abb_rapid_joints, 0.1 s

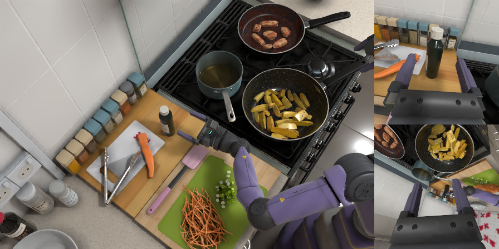R joints 153 12 -122 92 -35 58 147, 344 51 333, 26 32 -91, -96 1 -27, 51. L joints -27 64 15 100 -34 -55 -75, 334 536 146, 62 78 0, 78 -62 -1, 68. Torso joints 437. Camera -220 538 1173, 47 0 -88, -14 -99 -8
T_ROB_R: MoveAbsJ [153.0,12.0,-121.7,91.9,-35.0,57.6,146.8], vmax, fine, tool0;
T_ROB_R: g_MoveTo 50.7;
T_ROB_L: MoveAbsJ [-26.9,64.2,14.7,99.9,-34.2,-55.2,-75.4], vmax, fine, tool0;
T_ROB_L: g_MoveTo 68.0;
Set_torso [437.4];

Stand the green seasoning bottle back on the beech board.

T_ROB_R: MoveAbsJ [153.1,12.0,-121.7,92.0,-35.0,57.6,146.9], vmax, fine, tool0;
T_ROB_L: MoveAbsJ [-27.7,64.1,15.7,100.9,-34.2,-55.7,-75.8], vmax, fine, tool0;
